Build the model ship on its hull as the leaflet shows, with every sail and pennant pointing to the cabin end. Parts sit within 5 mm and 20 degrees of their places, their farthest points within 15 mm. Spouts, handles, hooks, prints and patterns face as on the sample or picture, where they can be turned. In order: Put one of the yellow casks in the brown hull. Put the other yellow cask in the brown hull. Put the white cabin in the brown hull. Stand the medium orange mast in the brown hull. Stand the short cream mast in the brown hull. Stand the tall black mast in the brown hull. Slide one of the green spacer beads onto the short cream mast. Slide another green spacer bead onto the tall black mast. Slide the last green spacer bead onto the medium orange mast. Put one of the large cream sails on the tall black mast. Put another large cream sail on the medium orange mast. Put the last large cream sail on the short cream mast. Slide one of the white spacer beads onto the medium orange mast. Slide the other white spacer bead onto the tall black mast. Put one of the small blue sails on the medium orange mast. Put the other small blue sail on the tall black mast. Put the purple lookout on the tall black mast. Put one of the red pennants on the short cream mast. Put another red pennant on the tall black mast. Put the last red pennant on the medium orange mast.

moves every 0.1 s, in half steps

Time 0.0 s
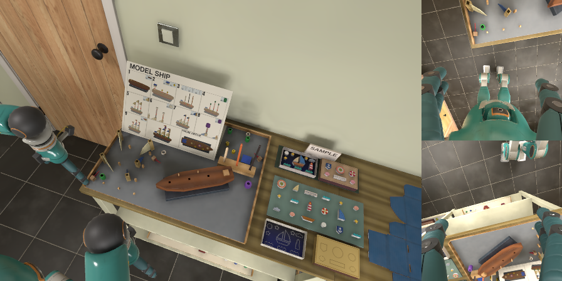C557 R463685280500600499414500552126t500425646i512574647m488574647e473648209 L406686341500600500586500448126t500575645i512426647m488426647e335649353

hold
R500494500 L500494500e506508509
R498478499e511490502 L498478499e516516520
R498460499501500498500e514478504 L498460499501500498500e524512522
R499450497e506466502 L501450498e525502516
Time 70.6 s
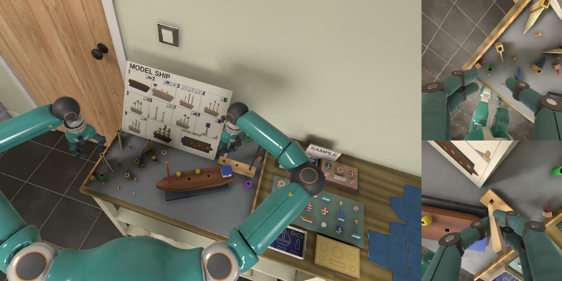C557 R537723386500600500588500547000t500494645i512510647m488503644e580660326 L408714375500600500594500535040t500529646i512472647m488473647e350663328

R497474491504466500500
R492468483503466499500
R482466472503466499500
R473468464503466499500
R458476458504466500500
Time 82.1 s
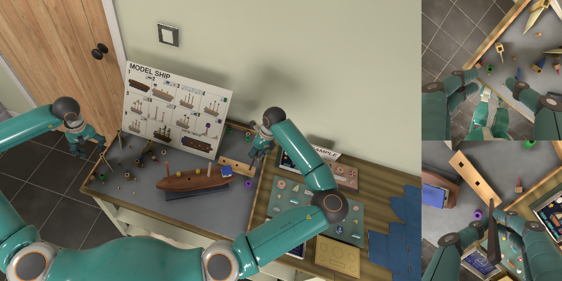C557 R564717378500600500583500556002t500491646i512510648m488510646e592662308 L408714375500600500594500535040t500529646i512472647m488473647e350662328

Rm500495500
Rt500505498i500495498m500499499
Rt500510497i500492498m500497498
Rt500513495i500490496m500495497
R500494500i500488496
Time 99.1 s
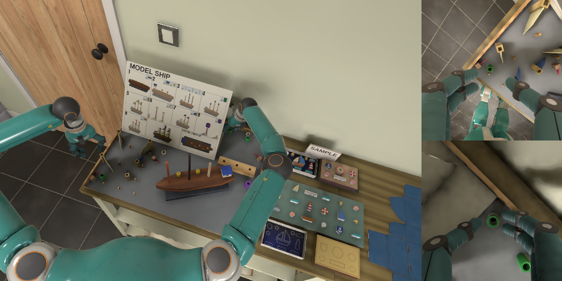C557 R545748430486596524588500548029t500476645i512523647m488522646e567678344 L408714375500600500594500535040t500529646i512472647m488473647e350663328

R500528500
R502518501
hold
R500500500
Rt500504500i500496500m500497500
Ri500495500m500496500
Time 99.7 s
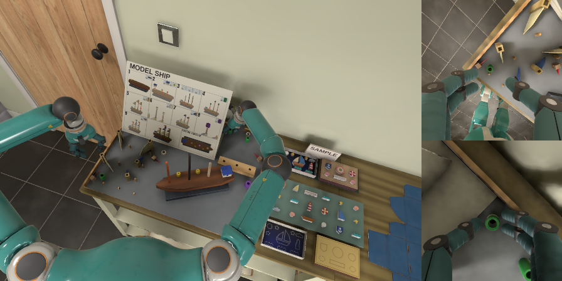C557 R545751430486596524588500548026t500478645i512521647m488521646e567680344 L408714375500600500594500535040t500529646i512472647m488473647e350663328

Rt500504500i500495500m500496500
Rt500504500i500495500m500496500
Rt500504500i500495500m500496500
Rt500504500i500495500m500496500
Rt500504500i500495500m500496500
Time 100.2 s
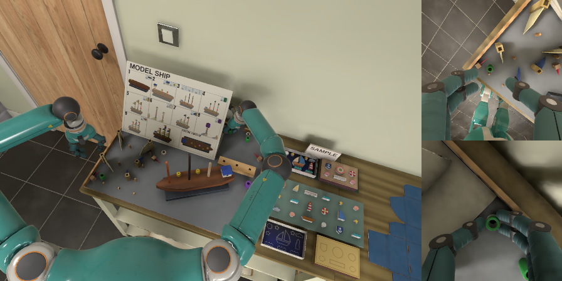C557 R545751430486596524588500548015t500483645i512514647m488516646e567680344 L408714375500600500594500535040t500529646i512472647m488473647e350663328

Rt500499500i500495500m500496500
Rt500501499i500498499m500499499
Rt500506498i500496498m500497499
Rt500511496i500494497m500495498
Rt500512496i500493497m500494498
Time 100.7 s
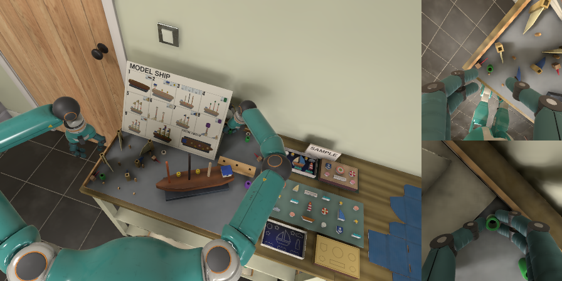C557 R545751430486596524588500548012t500484645i512513647m488514646e567680344 L408714375500600500594500535040t500529646i512472647m488473647e350663328

Ri500492497m500493498
hold
hold
R500484500
R501464498
R508440498
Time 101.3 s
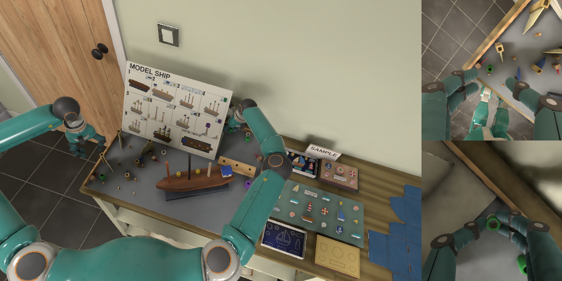C557 R545748430486596524588500548011t500485645i512513647m488514646e567678344 L408714375500600500594500535040t500529646i512472647m488473647e350663328

R520426494
R539418487e515460481
R556420479
R565428466498500499500
R563438450
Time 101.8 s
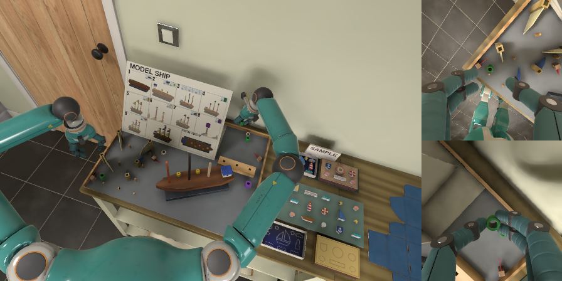C557 R555729427486596524588500548011t500485645i512513647m488514646e573669337 L408714375500600500594500535040t500529646i512472647m488473647e350663328

R544450428499500497500
R521458413
R493464405498500499500
R471470405e543480430
R454474408498500499500e533484438
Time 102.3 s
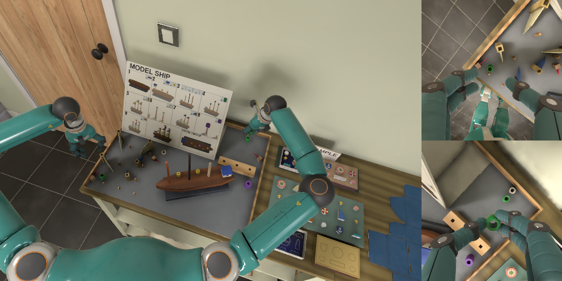C557 R559716403488596524588499548011t500485645i512513647m488514646e587663317 L408714375500600500594500535040t500529646i512472647m488473647e350662328

R446476410e524486449
R442476413497500498500e520496458
R439474418e513496468
R437472421e508494477
R433468423t500509497m500492497e504492483
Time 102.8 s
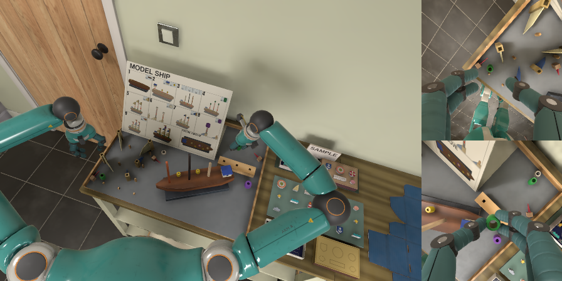C557 R543709381489597524588498548011t500485645i512513647m488514646e593661306 L408714375500600500594500535040t500529646i512472647m488473647e350662328

R434462426498498499500e498486492
R432458432e491482503
R434460440497500501500e487478508
R442472450
R460496469
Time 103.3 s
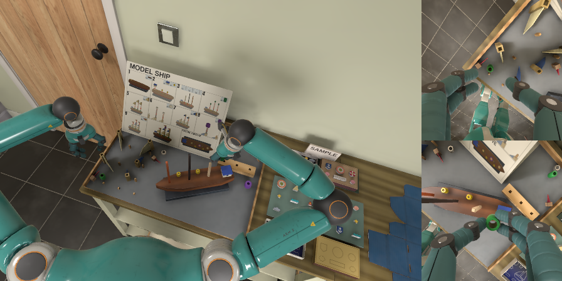C557 R527700365490597523588498548011t500485645i512513647m488514646e591656306 L408714375500600500594500535040t500529646i512472647m488473647e350662328

R480520487
R494520498
hold
R500502500
hold
hold
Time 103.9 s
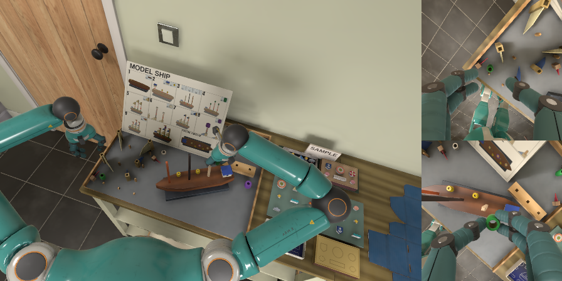C557 R523702362489597522588499548011t500485645i512513647m488514646e590656307 L408714375500600500594500535040t500529646i512472647m488473647e350662328

R491502503
R478502507497500501500
R472504510
R473504509497498501500
R484506506
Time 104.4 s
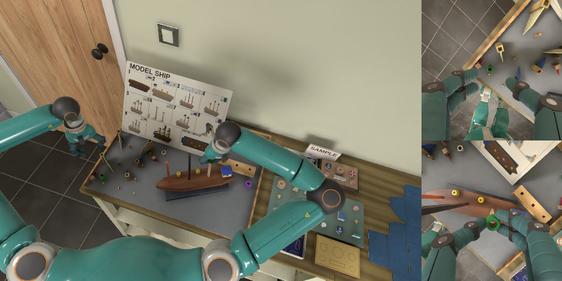C557 R518703364489597520587500549011t500485645i512513647m488514646e587655312 L408714375500600500594500535040t500529646i512472647m488473647e350662328

R494506501500500500500
R500508500
R500508500
R500508500
R500508500
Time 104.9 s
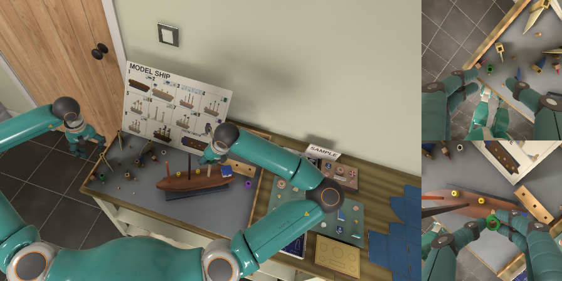C557 R517705364489597520587500548011t500485645i512513647m488514646e587655313 L408714375500600500594500535040t500529646i512472647m488473647e350662328

R500512500
R500516500
hold
hold
hold
R501510498
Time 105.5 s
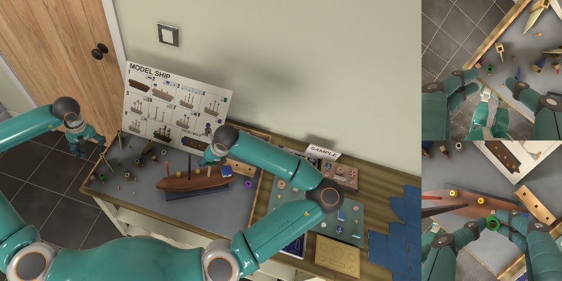C557 R517707364489597521587500548011t500485645i512513647m488514646e587656313 L408714375500600500594500535040t500529646i512472647m488473647e350662328

R501524498
R501540498
R500552500
R500564500e502510504
R500570500
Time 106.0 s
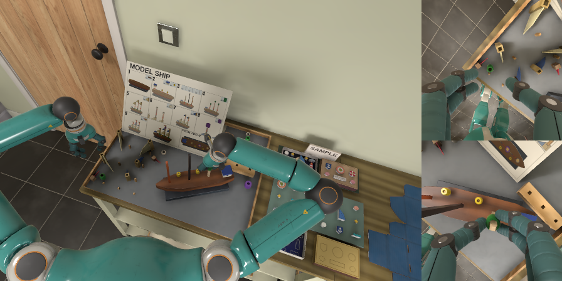C557 R518719364489597520587500548011t500485645i512513647m488514646e588658314 L408714375500600500594500535040t500529646i512472647m488473647e350662328

R500566500
R500558500
R498544499
R500528500
R500514500
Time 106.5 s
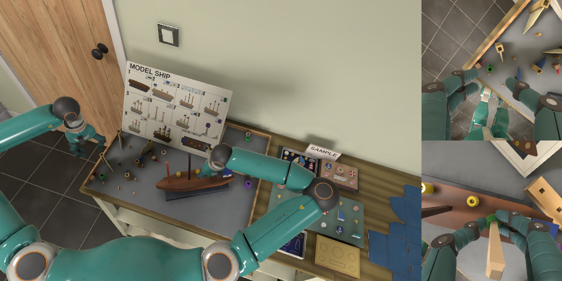C557 R517732364489597521587499548011t500485645i512513647m488514646e588662316 L408714375500600500594500535040t500529646i512472647m488473647e350662328

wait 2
Rt500507497i500494498m500494498
Rt500502499i500498499m500498499
Rt500499500i500501500m500501500
Rt500498500i500502500m500502500
Rt500497500i500503500m500503500
Rt500496500i500504500m500504500
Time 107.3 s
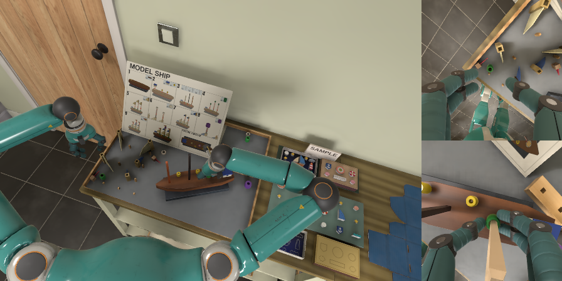C557 R517733364489597521587499548017t500482645i512516647m488517646e588662316 L408714375500600500594500535040t500529646i512472647m488473647e350662328

Rt500494500i500508500m500507500
Ri500506500m500505500
hold
hold
Rt500499500
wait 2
R500486500503486495500
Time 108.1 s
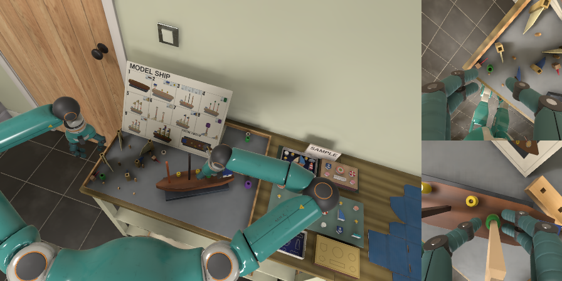C557 R518733364489597521587499548029t500476645i512522647m488522646e588662316 L408714375500600500594500535040t500529646i512472647m488473647e350662328

R500468500505470489500
R498448499506464487500
R499434497507464485500
R501418498505464484500e494472491
R503408499504464486500e489468491
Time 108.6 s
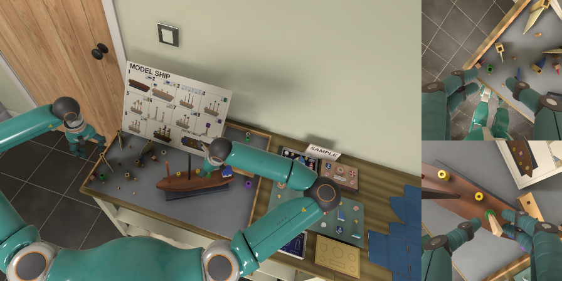C557 R518718364494597523568487572029t500476645i512522647m488522646e587658315 L408714375500600500594500535040t500529646i512472647m488473647e350662328

R506406499503464485500
R513412501503466485500
R534444522503466485500
R555480543503464485500
R568506561503464485500
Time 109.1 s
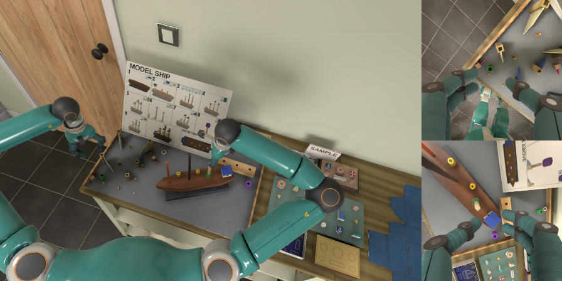C557 R525700368499597524539478590029t500476645i512522647m488522646e587654312 L408714375500600500594500535040t500529646i512472647m488473647e350662328

R566516567503464485500
R566516571503464485500
R564514570504464483500
R563512572504464483500e495504511
R562510574503464485500e492502516
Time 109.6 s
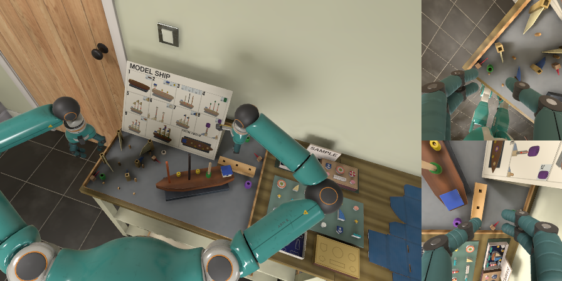C557 R541704384503597526508474596029t500476645i512522647m488522646e588658314 L408714375500600500594500535040t500529646i512472647m488473647e350663328

R561510575501464484500e489502521
R559512574502466482500
R558510576502464482500
R555512576501464484500
R549522575499464483500
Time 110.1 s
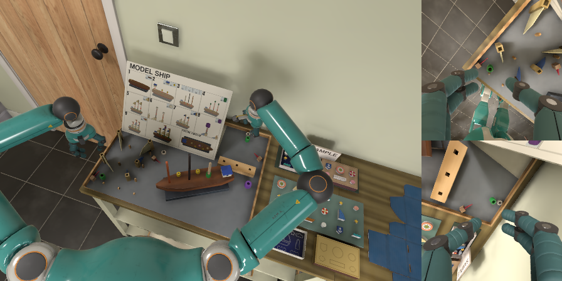C557 R558707404508596527472476593029t500476645i512522647m488522646e583660322 L408714375500600500594500535040t500529646i512472647m488473647e350662328

R540538571499464483500
R524564551499466483500
R510584533499466483500e492524519
R504594517499464483500e500526512
R499594509499464483500e502526508
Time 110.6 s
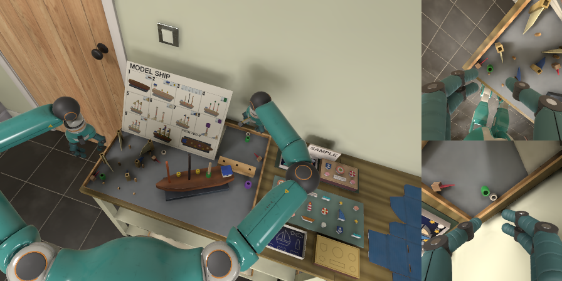C557 R565722418513595529441484579029t500476645i512522647m488522646e579666330 L408714375500600500594500535040t500529646i512472647m488473647e350662328

R500588504499466483500
R499574502498466482500
R498558499496466483500
R497542501495468485500
R500522500497480491500
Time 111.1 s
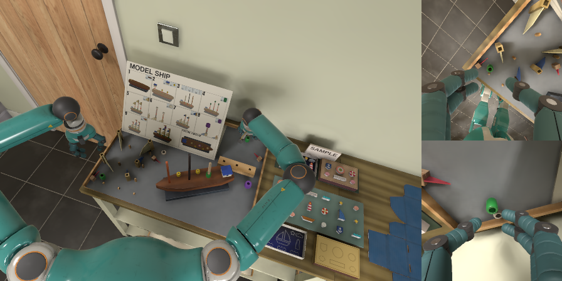C557 R566743419519593531416499554029t500476645i512522647m488522646e579672332 L408714375500600500594500535040t500529646i512472647m488473647e350662328

R500506500
hold
hold
R502502501
R502508501503500499500
R502518501
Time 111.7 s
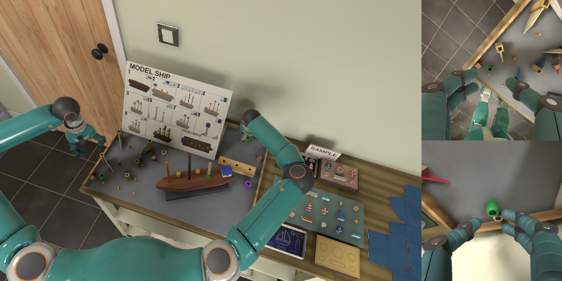C557 R566744419519593532414500551029t500476645i512522647m488522646e579672332 L408714375500600500594500535040t500529646i512472647m488473647e350663328

R500526500
R500530500
R500528500
R500518500
hold
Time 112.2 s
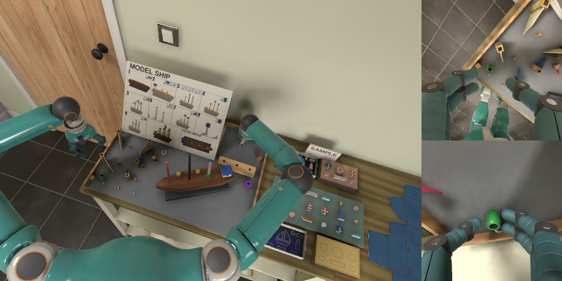C557 R566751419519593533414500551029t500476645i512522647m488522646e579675333 L408714375500600500594500535040t500529646i512472647m488473647e350663328

hold
Rt500504500i500495500m500496500
Rt500505500
Rt500505500i500494500m500495500
Rt500505500i500494500m500495500
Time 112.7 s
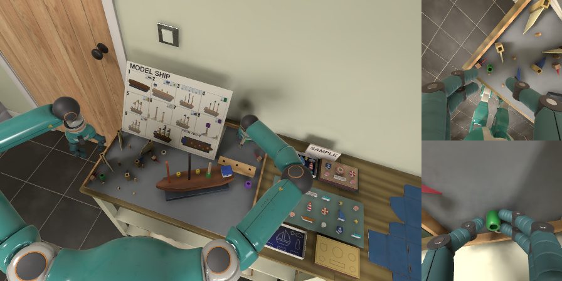C557 R566751419519593533414500551019t500481645i512517647m488518646e579675333 L408714375500600500594500535040t500529646i512472647m488473647e350663328

Rt500505500i500494500m500495500
Rt500505500i500494500m500495500
Rt500500499i500499500m500495500
Rt500503498i500497498m500498499
Rt500508497i500494497m500496498
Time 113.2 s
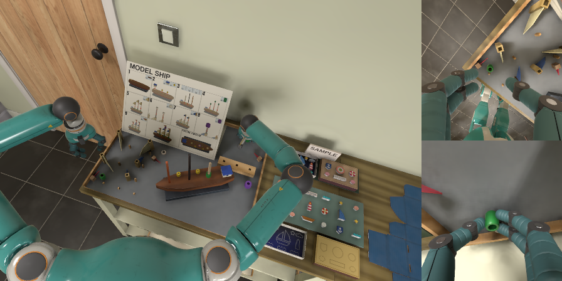C557 R566751419519593533414500551014t500483645i512513647m488514647e579675333 L408714375500600500594500535040t500529646i512472647m488473647e350663328

Rt500512496i500492497m500494497
Rm500493497
Ri500492497m500492497
Rm500491497
Ri500494498
hold
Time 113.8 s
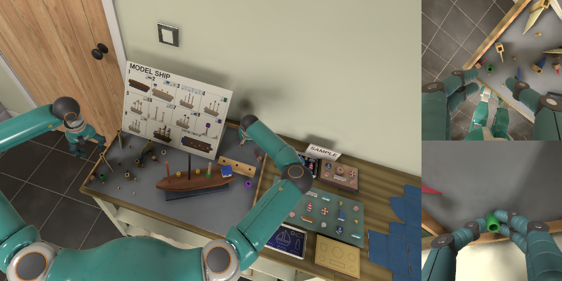C557 R566751419519593533414500551010t500486645i512512646m488515646e579675333 L408714375500600500594500535040t500529646i512472647m488473647e350663328

R500498500
R500484500
R500466500e498478496
R497444498e502474489
R495424492e504470486
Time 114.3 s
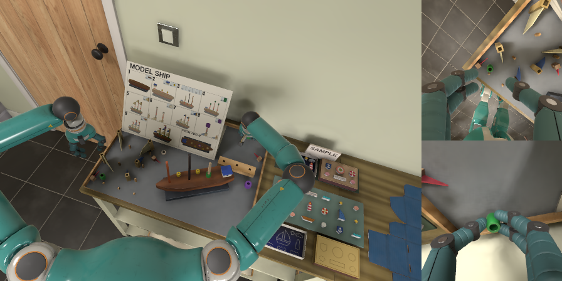C557 R566746419519593533414500551010t500486645i512512646m488515646e579672332 L408714375500600500594500535040t500529646i512472647m488473647e350662328

R493412486496498502500
R485404479493494503500
R476406468492492502500
R465412458492492502500
R456424447491492503500
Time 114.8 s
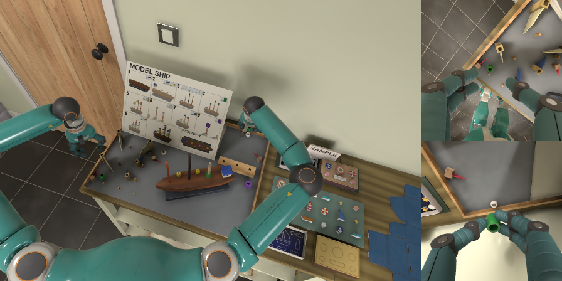C557 R561722413516594529412500548010t500486645i512512646m488515646e581664327 L408714375500600500594500535040t500529646i512472647m488473647e350663328

R447434442491492503500e504470479
R439444439493494503500e500468481
R435450439493494503500
R430456438491492503500
R428458442492492505500
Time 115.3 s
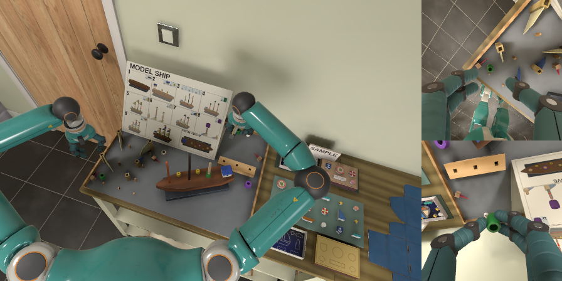C557 R543705396511597524409500541010t500486645i512512646m488515646e581656322 L408714375500600500594500535040t500529646i512472647m488473647e350663328

R423458443492492505500
R423460445492492505500m500490496
R422458447492492505500
R421458449492492505500e471470512
R420456451492492505500e465466513
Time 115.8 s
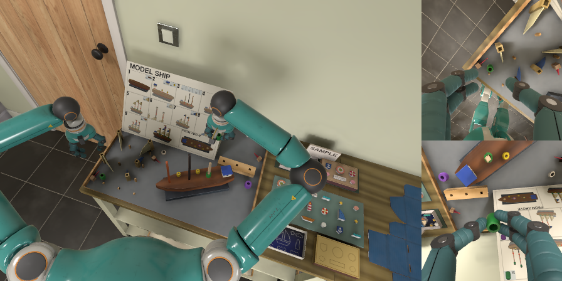C557 R524695383506598519406499534010t500486645i512512646m488515646e576650324 L408714375500600500594500535040t500529646i512472647m488473647e350662328

R422454452492492505500e462468514
R430454457492492505500e464472512
R440456464492492505500e465474510
R454468472
R467484481
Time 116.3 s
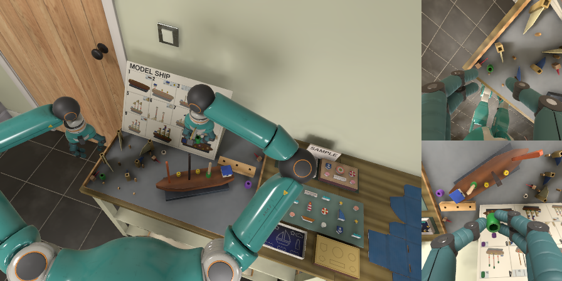C557 R504682371501599513404497528010t500486645i512512646m488515646e567643328 L408714375500600500594500535040t500529646i512472647m488473647e350663328

R483494489
R495498497
hold
hold
R498502492
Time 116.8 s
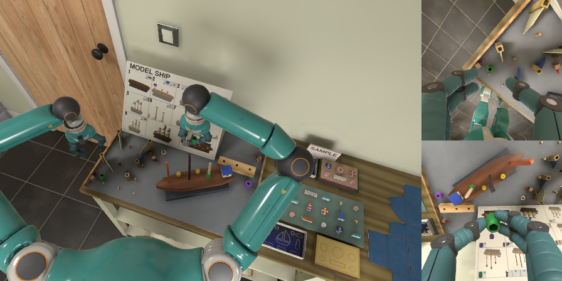C557 R502681370501599513404497528010t500486645i512512646m488515646e565642328 L408714375500600500594500535040t500529646i512472647m488473647e350663328

R493502481
R489502469497500501500
R487504461
R490506465496500500500
R493506474
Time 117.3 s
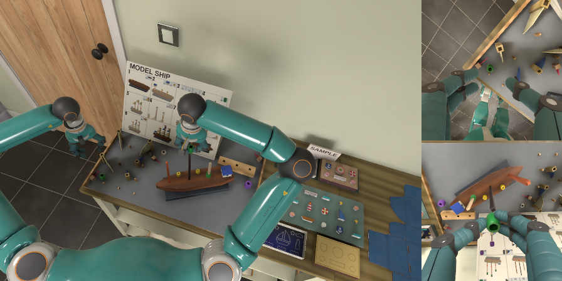C557 R500682362501599511404498528010t500486645i512512646m488515646e566642327 L408714375500600500594500535040t500529646i512472647m488473647e350663328

R494506487
R498506496
R500506500
R500506500
R500506500
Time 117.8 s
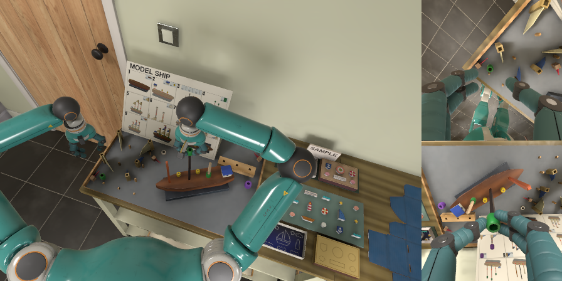C557 R499684360501599510404498528010t500486645i512512646m488515646e566642327 L408714375500600500594500535040t500529646i512472647m488473647e350663328

R500508500
R500512500
R500516500
R500512500
hold
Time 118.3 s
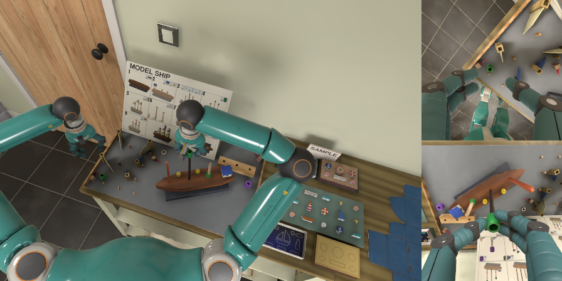C557 R499687360501599510404498528010t500486645i512512646m488515646e567643327 L408714375500600500594500535040t500529646i512472647m488473647e350663328

hold
Ri500495499m500490496
hold
R502510501e503496495
R500522500502498501500
R501538498
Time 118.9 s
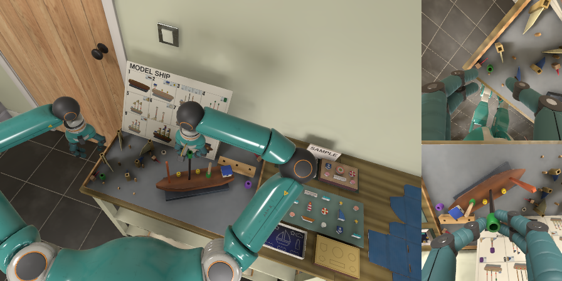C557 R499689360501599511404498527010t500486645i512512647m488514646e567643327 L408714375500600500594500535040t500529646i512472647m488473647e350662328

R501552498
R500562500
R500570500
R500566500
R500556500
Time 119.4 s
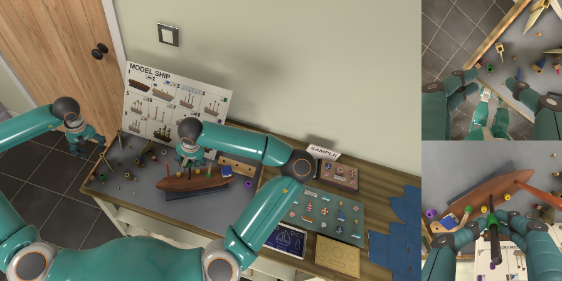C557 R499705360500599511404498527010t500486645i512512647m488514646e570649330 L408714375500600500594500535040t500529646i512472647m488473647e350662328

R500542500e502508504
R500528500
R500514500
hold
hold
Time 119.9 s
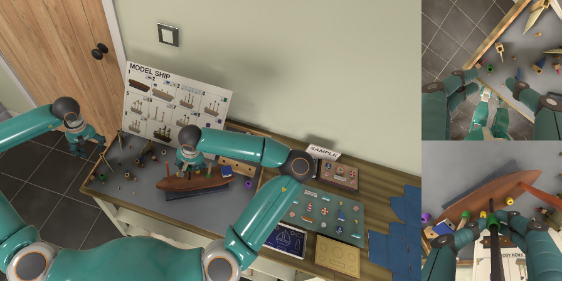C557 R499712360500599511404497527010t500486645i512512647m488514646e570650330 L408714375500600500594500535040t500529646i512472647m488473647e350662328

hold
Rt500504499i500497499m500495498
Rt500500501i500499500m500499500
Rt500499500i500502500m500502500
Rt500498499i500503500m500503500
Rt500497499i500504500m500504500
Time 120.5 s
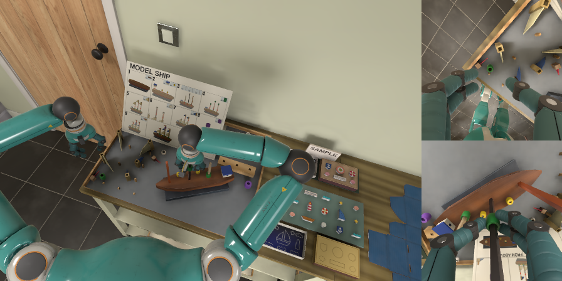C557 R499712360500599511404497527015t500483645i512514647m488517647e570650330 L408714375500600500594500535040t500529646i512472647m488473647e350662328

Rt500493500i500510500m500507500
hold
Ri500506500m500503500
hold
hold
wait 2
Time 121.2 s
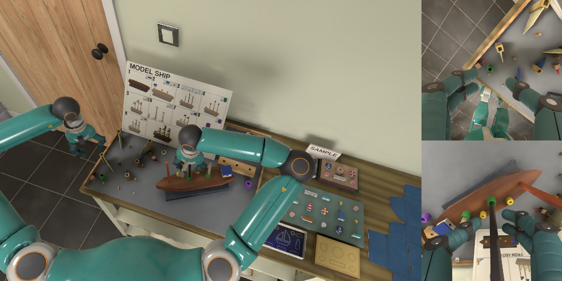C557 R499712360500599511404497527029t500476645i512523647m488523647e570650330 L408714375500600500594500535040t500529646i512472647m488473647e350662328

R500482500 L498498499499486494500
R500460500 L498496496499474490500
R500436500 L497504493499468487500
R500416500500502500500 L498514492499468487500
R503402502497510501500e489466483 L497524491497468486500
